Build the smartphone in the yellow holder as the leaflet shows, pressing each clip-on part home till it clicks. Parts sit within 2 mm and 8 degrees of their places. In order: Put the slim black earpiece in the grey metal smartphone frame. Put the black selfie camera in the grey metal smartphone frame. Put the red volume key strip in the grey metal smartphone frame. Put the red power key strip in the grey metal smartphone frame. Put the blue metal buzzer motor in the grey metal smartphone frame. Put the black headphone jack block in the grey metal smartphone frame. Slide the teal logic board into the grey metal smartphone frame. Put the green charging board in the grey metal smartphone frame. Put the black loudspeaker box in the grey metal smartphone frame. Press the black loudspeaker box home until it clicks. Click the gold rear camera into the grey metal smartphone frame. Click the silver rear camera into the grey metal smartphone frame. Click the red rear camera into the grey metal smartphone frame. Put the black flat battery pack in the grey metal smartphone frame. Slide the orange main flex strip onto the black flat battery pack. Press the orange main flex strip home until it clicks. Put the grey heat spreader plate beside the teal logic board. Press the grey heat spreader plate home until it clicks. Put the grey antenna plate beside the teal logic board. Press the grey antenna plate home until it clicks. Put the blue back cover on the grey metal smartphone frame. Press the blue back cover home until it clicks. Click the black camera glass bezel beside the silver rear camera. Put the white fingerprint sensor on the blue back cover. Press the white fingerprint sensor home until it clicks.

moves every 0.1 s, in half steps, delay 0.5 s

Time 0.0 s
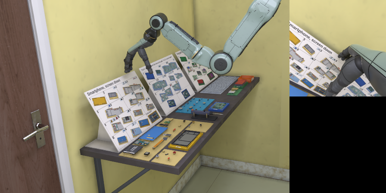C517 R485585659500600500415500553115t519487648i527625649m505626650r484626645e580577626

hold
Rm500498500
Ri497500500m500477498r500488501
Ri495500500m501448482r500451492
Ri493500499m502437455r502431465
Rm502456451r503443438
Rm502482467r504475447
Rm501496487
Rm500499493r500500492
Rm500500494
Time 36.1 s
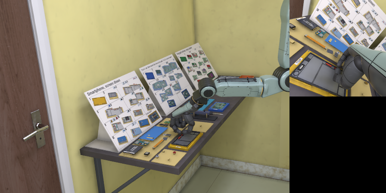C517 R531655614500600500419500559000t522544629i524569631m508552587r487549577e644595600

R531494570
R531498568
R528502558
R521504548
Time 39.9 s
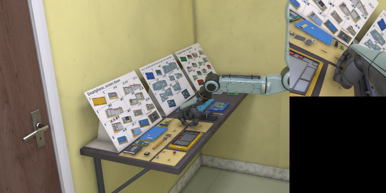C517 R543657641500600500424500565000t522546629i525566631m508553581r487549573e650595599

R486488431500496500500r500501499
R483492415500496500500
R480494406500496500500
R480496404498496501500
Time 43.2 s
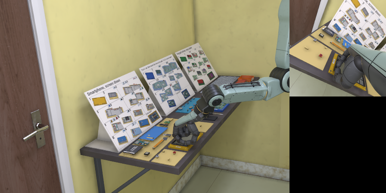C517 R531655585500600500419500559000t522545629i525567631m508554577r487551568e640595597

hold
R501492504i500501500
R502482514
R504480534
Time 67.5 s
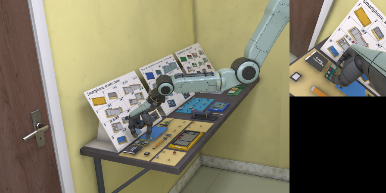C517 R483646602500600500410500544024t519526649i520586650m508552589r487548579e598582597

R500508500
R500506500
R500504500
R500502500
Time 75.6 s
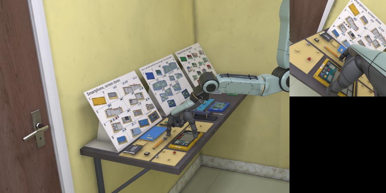C517 R528646596500600499411500545070t519496649i519617650m508553589r487549579e642595599

R484504586t502510483i502491484
R486504586502504499500t502508489i502492489
R486504586502506499500t501508495i502491494
R486506586t500509499i501491499
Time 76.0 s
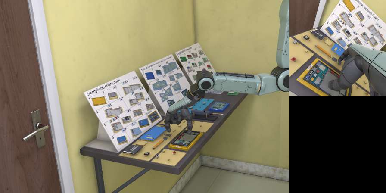C517 R526646608500600498411501547049t519509648i519603650m508553589r487549579e641595600

R486506586502504501500t500508500i501490500
R485506584502506501500i501490500
R486506573t501504500i501495500
R490508564502504499500t501506500i501495500
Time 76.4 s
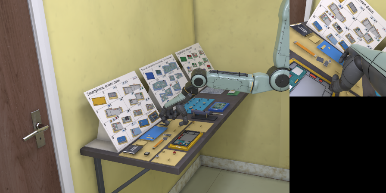C517 R522647627500600499413500549029t522523630i522589632m508553589r487549579e636594602

R493508552t500500499i500499499
R494506542502502501500i500495498m500500499r500500499
R496508528502502501500t500499500i500499500m499500500r500500501
R496508516t500504500
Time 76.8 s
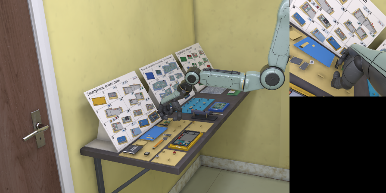C517 R519649648500600499415500553012t522533629i524575631m508553589r487549579e627592608

R498504507m500500501
Rt500500499
Rt500502499i500497499m500500499r500500498
Rt500501500i499500500m500500501r500499500
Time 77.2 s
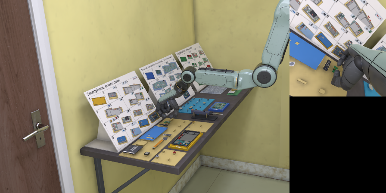C517 R517651658500600499416500554008t522535629i524573630m508553589r487549579e624591611

Rt500499500i500499500m500500501
Rt500503499i500498499m500500499r500500499
Rt500502500i500501500m500500499r500501500
Rt500502501m500500501
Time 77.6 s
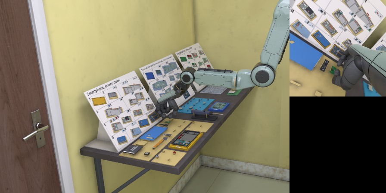C517 R517652660499600500416500555005t522538628i524572630m508553589r487549580e623591611

Rm500500501r500500501
hold
hold
R500510500
R500520500
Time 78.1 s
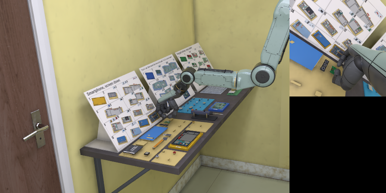C517 R517652660499600500416499555002t522540628i524570630m508552589r487549579e623591611

R500520500
R500514500
R500508500
R500506500
hold
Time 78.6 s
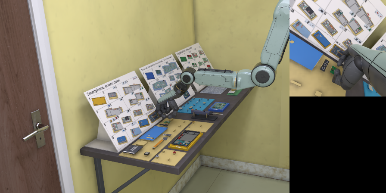C517 R517653660499600500416499555003t522541629i524572630m508552590r487549580e623591611

R500502500
R500502500t500502500i500499501
Rt500505500i500496501
Rt500505500i500495500
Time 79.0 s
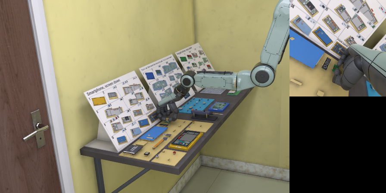C517 R517656660500600500416500555003t522541629i524572630m508552590r487549580e623591612

Rt500501500i501495500
Rt500498500i501495500
Rt500500499i500499500
Rt500503498i500498498m500500498r500500498
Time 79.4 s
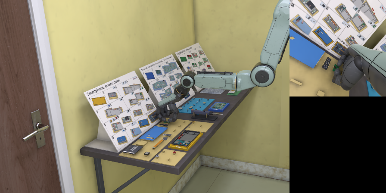C517 R517657660499600500416499555002t522541629i524572630m508552590r487549580e623591612

Rt500505498i500498498m500499496r500500496
Rt501505498
Rm500500496r500500496
Rm500500496r500500497
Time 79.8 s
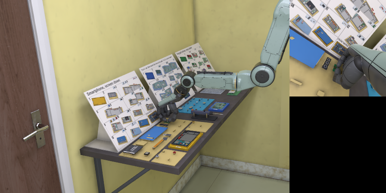C517 R517656660499600500416499555000t522543629i525566631m508552590r487549580e623591612

Rm500500496r500500497
Rm500500496r500501497
R500498500
R503492497m500500497r500501497
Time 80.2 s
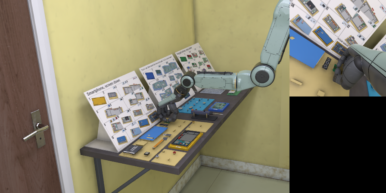C517 R517657660499600500416499555000t522544629i525567630m508552586r487549576e623591612

R505484490
R515482473m500501498r500501498
R528484454
R541488434500502500500
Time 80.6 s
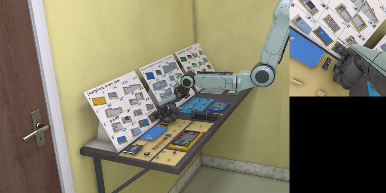C517 R517657660499600500416499555000t522544629i525567630m508552581r487549572e623591612

R547490419
R552494414
R553498413499500498500
R550502416
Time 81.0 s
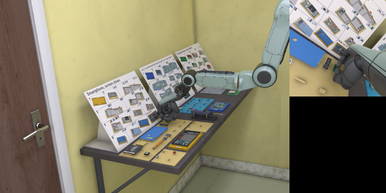C517 R518654657499600500416499555000t522544629i525567630m508552578r487550569e625592610

R546504422
R537506435
R531508449498502499500
R521508465
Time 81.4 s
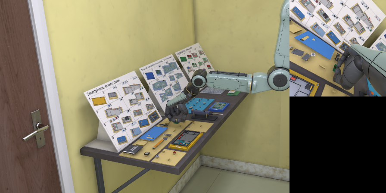C517 R528652641499600501417499556000t522544629i525567630m508553578r487551569e639594602

R513508480
R505506490
hold
hold
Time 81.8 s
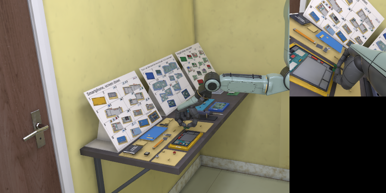C517 R539652624499600501417499556000t522544629i525567630m508553578r487551569e652595599

hold
R500506500
R500510500
R500510500
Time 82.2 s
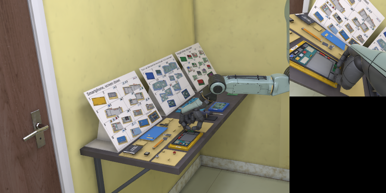C517 R542654619500600500418500557000t522544629i525567630m508553578r487551569e655595599

R500508500
R500506500
hold
R500502500
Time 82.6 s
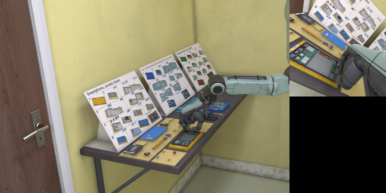C517 R542654619500600500418500557000t522544629i525567630m508553578r487551569e655595599

hold
hold
Rt501503499m500501499
Rt500501500i500499500m500500499
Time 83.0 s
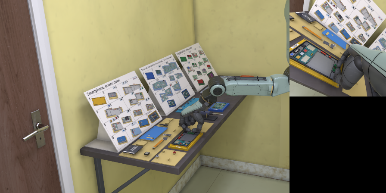C517 R542656619500600500417500556000t522544629i525567630m508553578r487551569e655595599

Rt500499500i500501500m500499500
Rm500499501
Rt500498500i500502500
hold
Ri500502500
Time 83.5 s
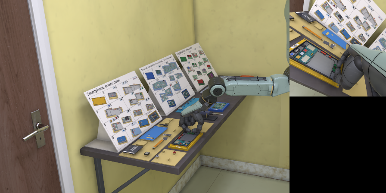C517 R542656618500600500417500556000t522544629i525567630m508553577r487551569e655595599

hold
Ri499502500
hold
hold
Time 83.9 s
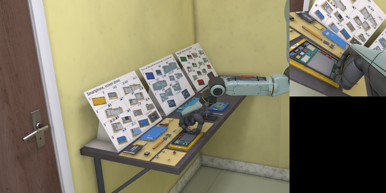C517 R542656618500600500417500556000t522543629i525568630m508553578r487551569e655595599

hold
R498492499t500497500i499504501
R492482494t500496500i499508501m500500505r500499505
R475478480i499505500m500500507r500498507
R458480464m500500507r500498508
R442484453i500499500m500500506r500499505
R430488441i500499500m500500505r500500503
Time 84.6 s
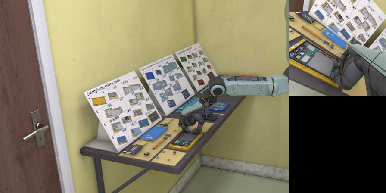C517 R542656618500600500417500556001t522542629i524570630m508553578r487551569e655595599

R425490437r500500502
R424492435500502500500
R422494435
R422496434
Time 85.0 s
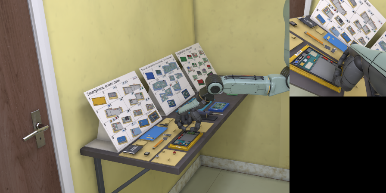C517 R537652614500600500418500557007t522538629i523576631m508552584r487549576e650595600

R422498435498500501500
R422498435
R428500440
R435502444500502500500
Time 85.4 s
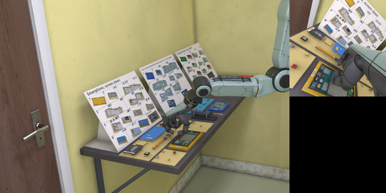C517 R521650601500600501418500557007t522538629i523576631m508552589r487548579e634594598

R447504455
R458502464
R472504475
R483506484
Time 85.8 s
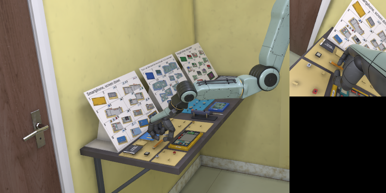C517 R503650586500600500418500558007t522538629i524576631m508552589r487548580e614589592

R492504494
hold
hold
hold
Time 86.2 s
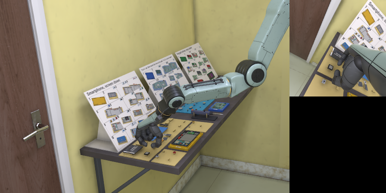C517 R491651576501600501419500558007t522538629i524576631m508552589r487548580e600581585

R500512500
R500520500
R501518502
R501514502
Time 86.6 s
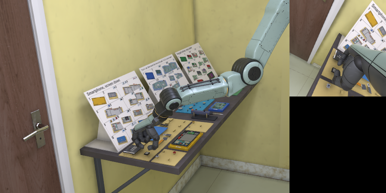C517 R489651574501600500419500558007t522538629i524576631m508552589r487548580e597579584

R500510500
R500506500
R500504500
hold
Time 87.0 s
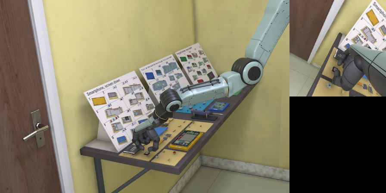C517 R489654574501600500419500558007t522538629i524576631m508552589r487548580e596579584

hold
R500500500i500498500
Rt501504500i501495500
Ri501495500
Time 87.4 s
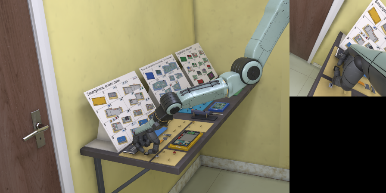C517 R489656574500600500419500558007t522538629i524576631m508552589r487548580e596579584

Rt500504500i500495500
Rt500499499i500499499
Rt500501498i500497498m500500499r500500499
Rt501503497i501496497m500500496r500500496
hold
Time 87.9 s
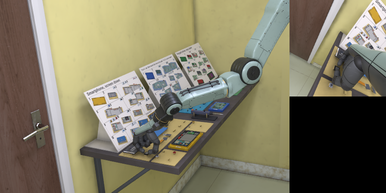C517 R488656574500600500419500558005t522538629i524573631m508552589r487548580e596579584

Rt500504498i501496498m500500496r500500496
Rm500500496r500500497
Rm500500496r500500497
Rm500500496r500501497
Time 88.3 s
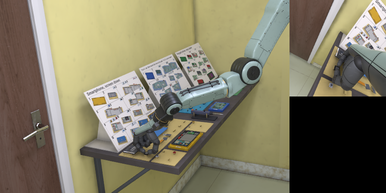C517 R488656574500600500419500558003t522539629i524571631m508552589r487548579e596579584

R505492503
R511484507m500500497r500501497
R527484519
R545486532m500501498r500501498
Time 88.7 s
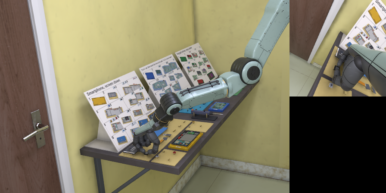C517 R489656574500600500419500558004t523539628i524571630m508552584r487548574e596579584

R564490546
R576492552
R584496558500500500500
R585498560
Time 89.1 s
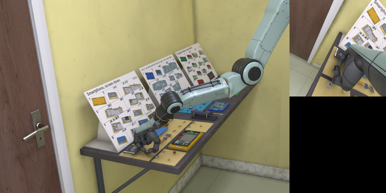C517 R490655575500600500419500558004t523539628i524571630m508553579r487550571e598580585

R585500560
R587500560
R587500562
R585502560500498500500
